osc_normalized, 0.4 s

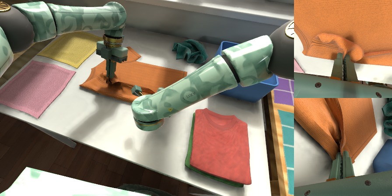R 476 -3 30, 63 -22 -74, 71 -24 67, 3. L 548 242 56, -43 12 -89, -26 -96 0, 4. Base. Head 12 57. Camera 186 14 501, 53 11 -84, 20 -98 0

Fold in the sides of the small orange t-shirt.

[0.000, 0.000, 0.000, 0.000, 0.000, 0.000, 0.99, 0.003, 0.001, 0.002, 0.000, 0.000, 0.000, 0.63, 0.000, 0.000, 0.000, 0.000, 0.000]
